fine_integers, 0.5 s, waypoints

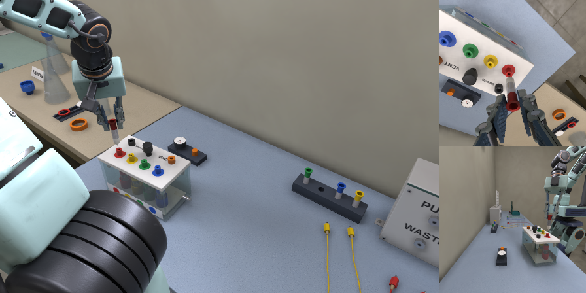R 337 410 999, 22 29 -93, -80 61 0, 20. Base. Camera -39 -191 1443, 64 46 -62, 60 -80 2
33682,41034,99889,-12434,25097,2296,1966,0,0,0

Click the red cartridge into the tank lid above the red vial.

33762,41064,99487,-12417,25084,2366,0,2,-10,-1
